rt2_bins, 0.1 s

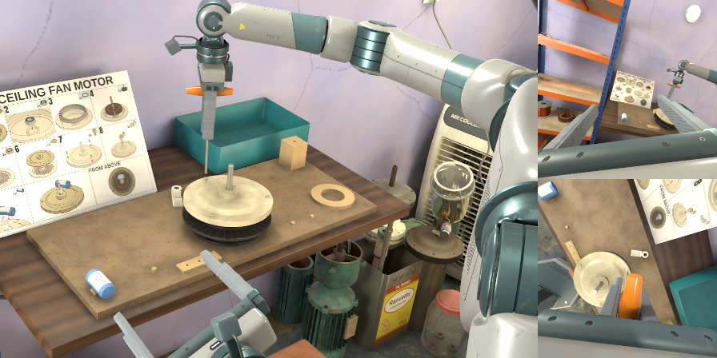R 709 -451 221, 0 0 -100, 45 -89 0, 23. L 502 202 307, 77 -63 -8, -55 -72 43, 128. Base. Camera 190 914 920, 23 -85 -48, -95 -31 10

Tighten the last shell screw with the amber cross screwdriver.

0 128 129 128 129 127 172 235 128 128 128 128 128 128 0 128 128 128
